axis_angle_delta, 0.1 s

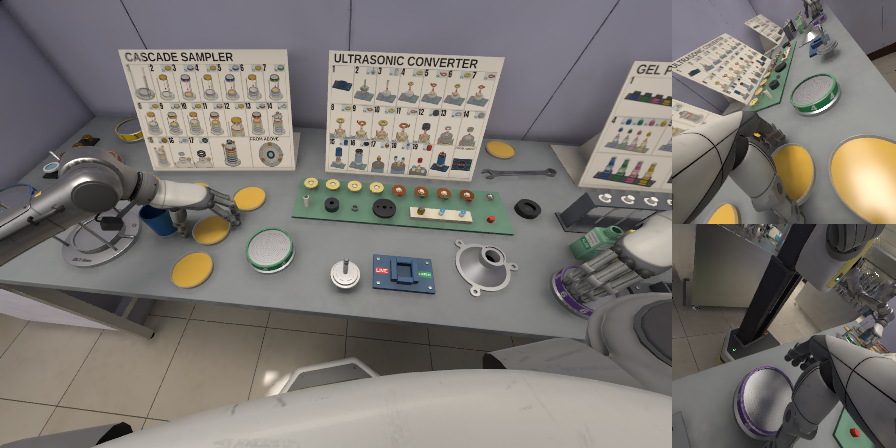R 237 -551 862, 0 0 -100, -26 97 0, 104, tips 8 -16 130, 25 117 132, 7 118 133, -11 118 128. L 518 230 820, 0 -2 -100, -26 97 -2, 102, tips 9 8 133, 25 -110 136, 7 -111 135, -11 -111 132. Base. Camera 126 -12 1314, 58 -9 -81, -16 -99 0

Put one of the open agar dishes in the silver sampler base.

right position: 0.0 0.0 0.0; thumb: 0.0 0.0 0.0; index: 0.0 0.0 0.0; middle: 0.0 0.0 0.0
left position: 0.0 0.0 -1.1; rotation: 0.34 -0.93 0.15 0.2; gripper: 10.2; thumb: 0.0 0.0 0.0; index: 0.0 -0.1 0.0; middle: 0.0 0.0 0.0; ring: 0.0 0.0 0.0
